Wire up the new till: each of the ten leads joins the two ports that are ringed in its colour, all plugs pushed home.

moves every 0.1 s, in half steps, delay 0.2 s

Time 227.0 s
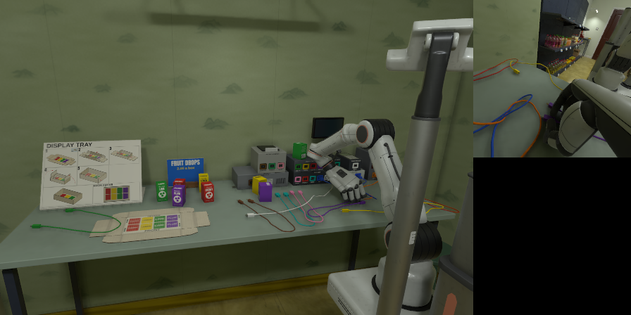C515 R639639566539591514545494411000t525551655i526579656m509562599r486557588l470556579e614542492

R495500506t501506497i501494497m500500496r500501496l500501497
R492500509m500500496r500501497l500501497
R490500513m500501496r499501497l500501497
R491500512
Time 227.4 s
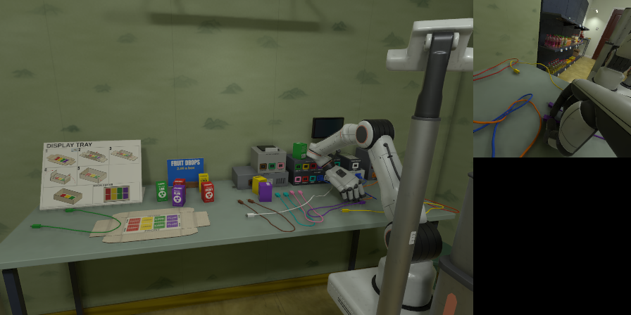C515 R638639567539591514545494411000t524551655i526579656m509562594r486558583l469558575e614543493

R494500509m500501498r499502498
R498502504
R498506501
hold
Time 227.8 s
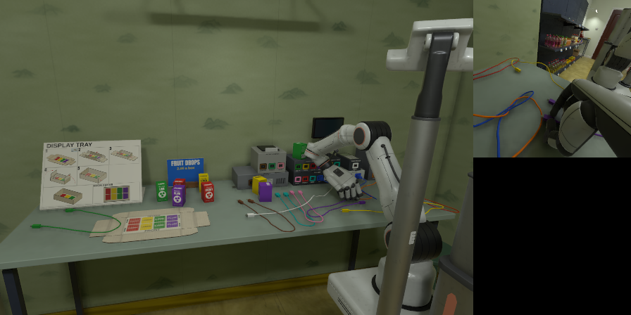C515 R636639570539591514545494411000t525551655i526579656m509563590r486559580l469559573e613545495

hold
R502504499
hold
hold
R502506499t500505498i501495498
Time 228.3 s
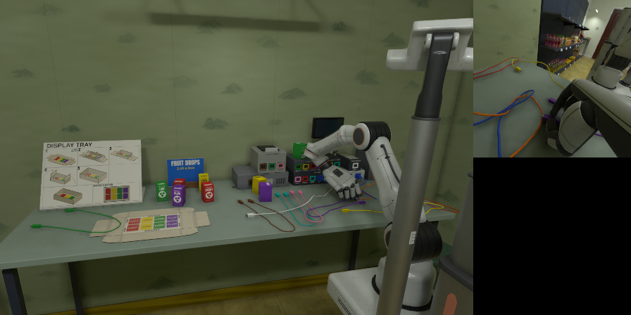C515 R636639570539591514545494411000t525551654i526579656m509564589r485560580l469559572e612545495

R502508499500498497500t500502500i500498500
R499508498t500499500i500501500
R496504495t500499500
R495504494t500497500i500501499
R494506495t499497500i500502499
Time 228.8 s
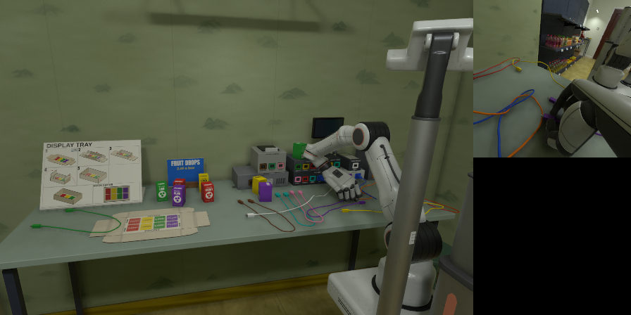C515 R636640570540590515546494411000t526551654i526580657m509564589r485560580l469559572e612545495

R496506495t498495501i499504500
R499506496t497494501i499504500
Rt497493502i499504500
Rt497493502
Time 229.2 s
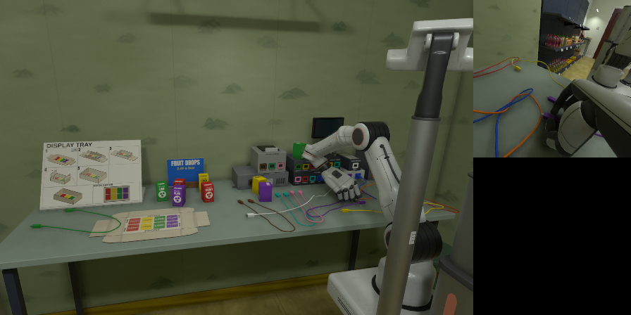C515 R635641570540590515546494411002t527550653i526582656m509564589r485560580l469559572e612545495

Rt497493503i500502501r501500500l499500500
Rt496493503
R499504498t496493504
R497502500
